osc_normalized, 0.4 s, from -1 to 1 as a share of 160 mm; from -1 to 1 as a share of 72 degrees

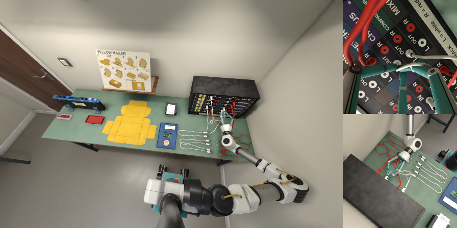R 665 -373 988, 99 0 -13, -4 94 -34, 3, tips 0 -13 198, 3 -2 199, 3 7 199. Base. Camera 71 -1 1861, 50 9 -86, 16 -99 -1

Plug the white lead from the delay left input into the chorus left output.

[0.077, -0.007, 0.001, 0.000, 0.000, 0.000, 0.54, 0.000, 0.000, 0.000, 0.000, 0.000, 0.000, 0.000, 0.000, 0.000, -0.002, 0.000, 0.000]
